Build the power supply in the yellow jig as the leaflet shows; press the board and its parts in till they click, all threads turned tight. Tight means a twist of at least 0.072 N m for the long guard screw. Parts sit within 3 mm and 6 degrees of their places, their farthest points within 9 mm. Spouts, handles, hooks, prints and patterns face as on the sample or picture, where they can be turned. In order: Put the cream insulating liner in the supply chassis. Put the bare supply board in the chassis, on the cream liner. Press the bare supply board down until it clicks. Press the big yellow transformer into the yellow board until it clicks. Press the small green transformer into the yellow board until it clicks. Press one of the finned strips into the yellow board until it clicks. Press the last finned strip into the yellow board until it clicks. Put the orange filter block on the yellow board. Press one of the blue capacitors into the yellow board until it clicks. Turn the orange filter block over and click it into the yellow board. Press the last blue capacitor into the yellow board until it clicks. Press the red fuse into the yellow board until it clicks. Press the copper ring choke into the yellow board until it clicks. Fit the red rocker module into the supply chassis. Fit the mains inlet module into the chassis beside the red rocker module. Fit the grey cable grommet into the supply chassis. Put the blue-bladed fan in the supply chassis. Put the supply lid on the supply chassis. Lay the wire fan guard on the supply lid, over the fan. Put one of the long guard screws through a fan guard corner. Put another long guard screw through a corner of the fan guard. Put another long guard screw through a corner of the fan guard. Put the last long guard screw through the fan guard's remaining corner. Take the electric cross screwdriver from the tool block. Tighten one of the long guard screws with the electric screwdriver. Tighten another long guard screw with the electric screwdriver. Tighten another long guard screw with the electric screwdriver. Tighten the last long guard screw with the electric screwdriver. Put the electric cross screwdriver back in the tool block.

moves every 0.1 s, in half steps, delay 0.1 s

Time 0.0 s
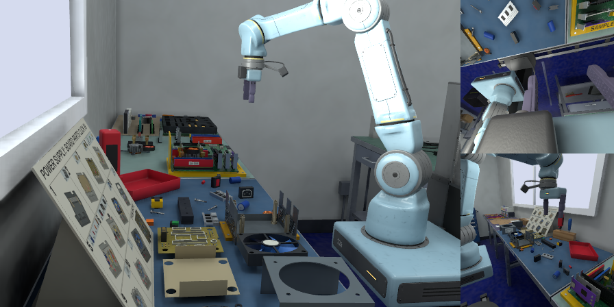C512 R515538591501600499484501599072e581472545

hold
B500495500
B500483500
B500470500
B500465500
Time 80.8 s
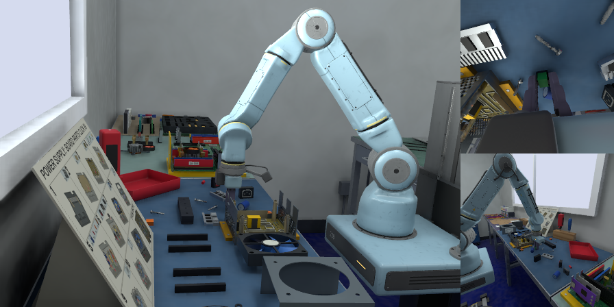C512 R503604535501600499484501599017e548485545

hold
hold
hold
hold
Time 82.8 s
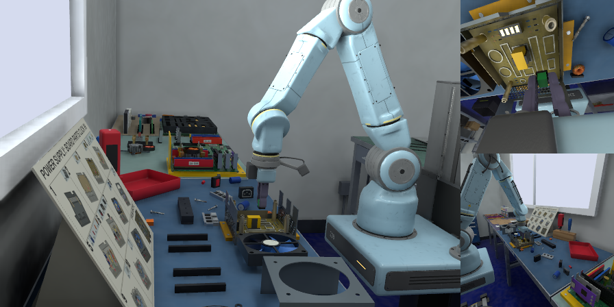C512 R522592508500600500485500599016e565475531

R517516476
R513522480
R509530487
R507536492
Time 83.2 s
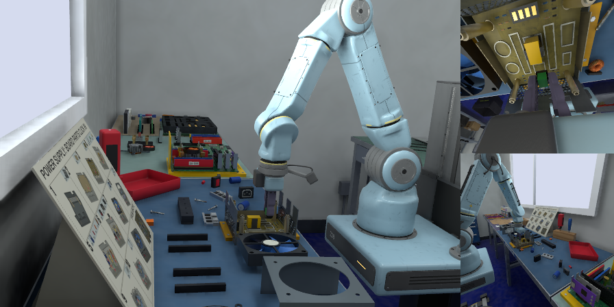C512 R526595503501600500485500599016e564476528

R505526496
hold
hold
hold
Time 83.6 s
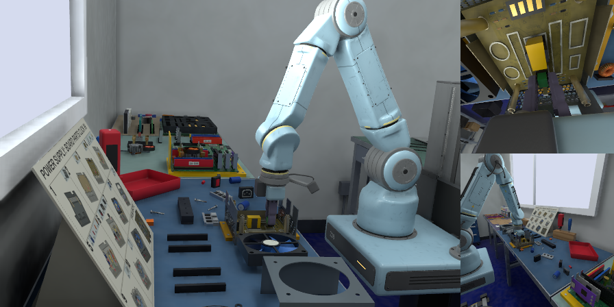C512 R527600502501600500484500599016e561478525

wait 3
R500504500
R500510500
R499512498
R500510500
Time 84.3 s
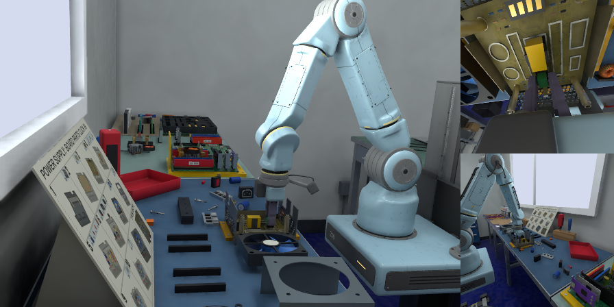C512 R527601502501600500485500599016e560478525

R500504500
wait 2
R500510500
R500518500
R500526500
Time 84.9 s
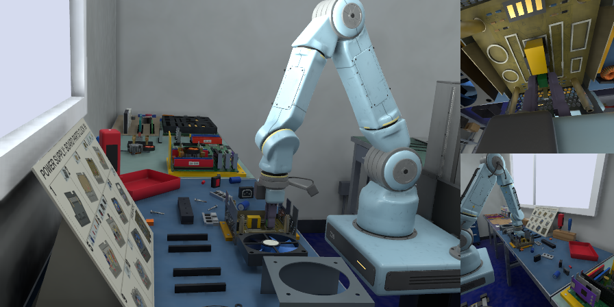C512 R527602502500600500485500599016e559479525

R499530498500500500500
R499532498
hold
hold
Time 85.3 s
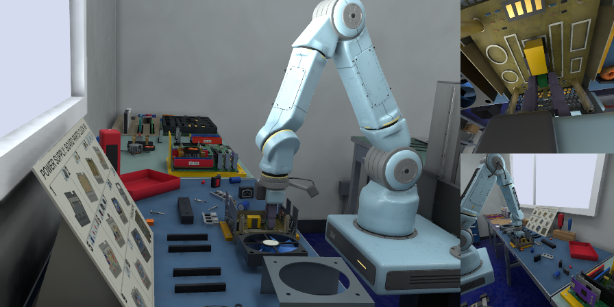C512 R527602502500600501485499599016e559479524

R499518498
R501506497500500500510
R501502497500500500506
hold
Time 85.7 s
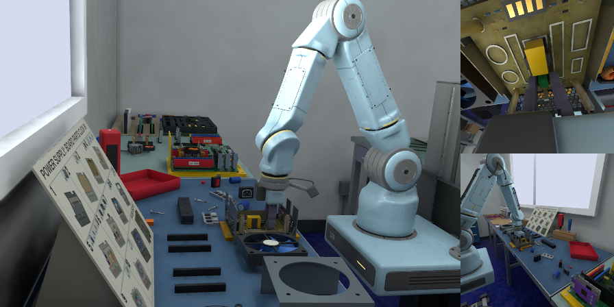C512 R527602502500600501485499599024e559479523

hold
hold
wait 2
R499498498
R499488498
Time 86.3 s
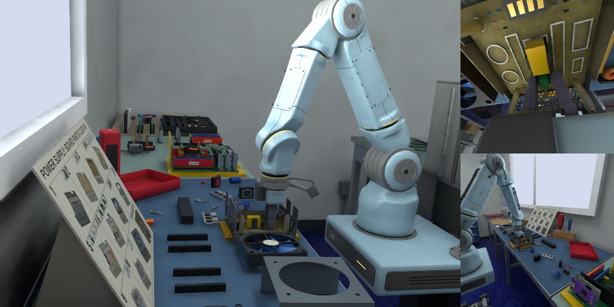C512 R527602502500600501485499599023e559479524

R500474500
R500462500
R499456503
R492450520498496505500
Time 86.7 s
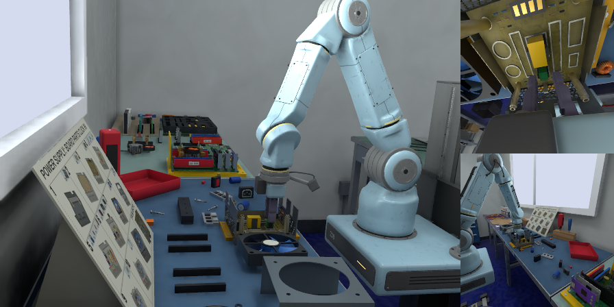C512 R527597502500600501485499599023e563477525

R484452541494490510540
R477470558491486513540
R470486570490484516540
R468498576488484517537
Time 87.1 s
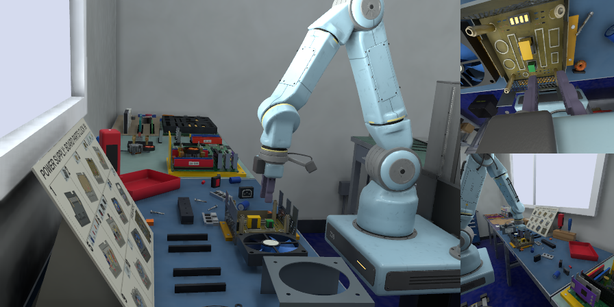C512 R524588509494600497479502598035e572472532

R470502575488484517500
R469502573491484518500
R470502570492484520500e499504549
R472502567493484517500e498506552
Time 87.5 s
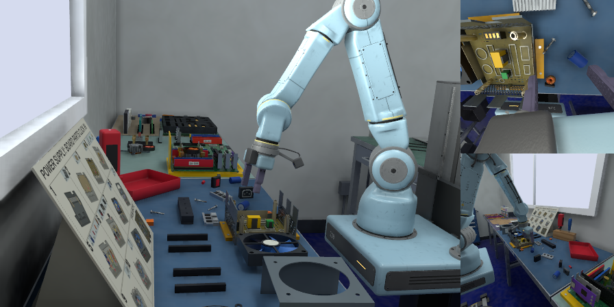C512 R517588525482598487466506594072e574472544

R471502569494484519500e497510563
R470502570494484519500e499514576
R471502572492484520500e502518586
R468502576493484521500e507524592
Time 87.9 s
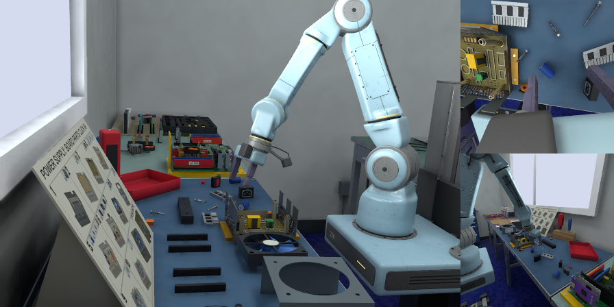C512 R511588540471593479455506589072e574474557

R467500578493484523500e512530599
R472500567494486521500e515532595
R479500553496490515500e514530575
R488502530498494510500
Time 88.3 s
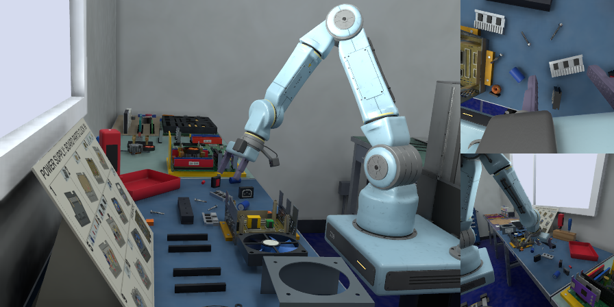C512 R505588554461587472446503584072e576480577

hold
hold
hold
R500500500
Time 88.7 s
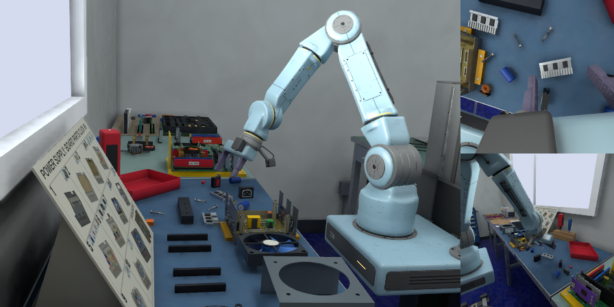C512 R503588560457585469442500582072e578483583

hold
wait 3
R500518500
R500536500
R500546500
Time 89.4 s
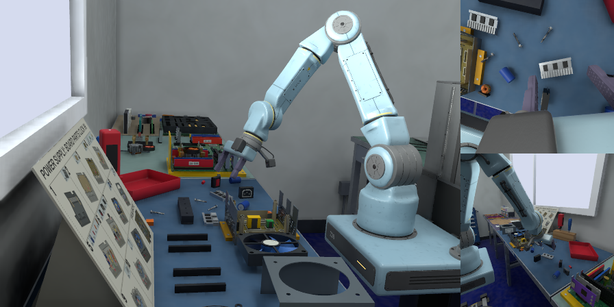C512 R504590560457585469443500582072e577483584

R500546500
R500546500
R500542500
R500532500
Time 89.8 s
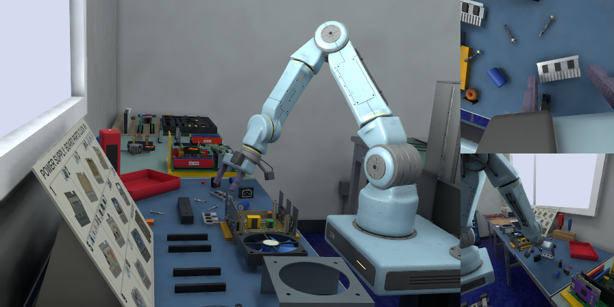C512 R503600560457585469442501582072e571491592

R500520500
R500510500
R499504503
hold
